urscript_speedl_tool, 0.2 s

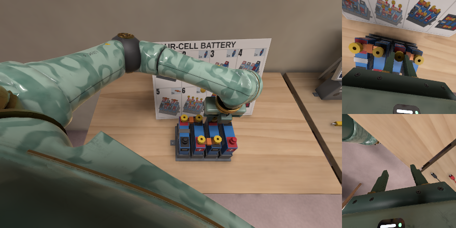R 474 421 57, 1 100 1, 58 -1 82, 60. L 155 460 268, 0 98 19, 100 0 -2, 24. Base. Camera 608, 0 85 53, 100 0 0

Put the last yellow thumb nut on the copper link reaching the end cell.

speedl(in_tool([0.000, 0.000, 0.000, 0.00, 0.00, 0.00]), a=5) # right
rq_move(115) # right
speedl(in_tool([0.001, -0.013, 0.004, -0.34, -0.01, 1.84]), a=5) # left
rq_move(222) # left
set_base([0.000, 0.000, 0.00])
